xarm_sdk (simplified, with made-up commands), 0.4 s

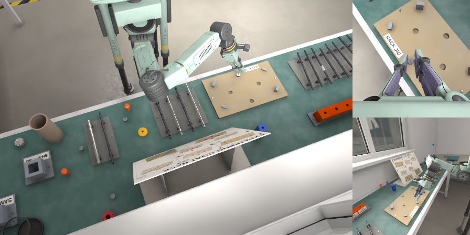R 485 410 78, 29 45 -84, 84 -54 0, 16. Base. Camera 1077 -114 1094, -39 14 -91, 30 95 2
arm.set_servo_cartesian([484.9, 410.0, 78.2, -179.9, -32.7, 57.1])
arm.set_gripper_position(115)
base.move(0.0, 0.0, 0.0)

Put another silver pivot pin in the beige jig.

arm.set_servo_cartesian([500.6, 334.9, 131.1, -179.7, -32.3, 43.1])
arm.set_gripper_position(136)
base.move(-0.1, 0.2, 0.0)
